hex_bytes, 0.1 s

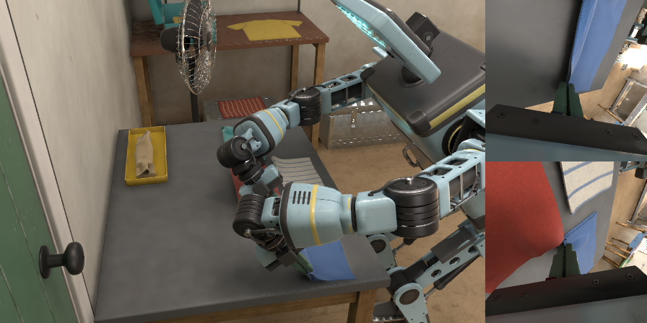R 93 769 976, 61 75 -27, 79 -60 14, 2. L 129 767 770, 58 81 10, 79 -59 14, 2. Base. Camera 1554, -1 53 85, 100 2 0

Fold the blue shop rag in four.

7FE7F97FB8057EE812E5A7F67F57F9800800800E34800800800
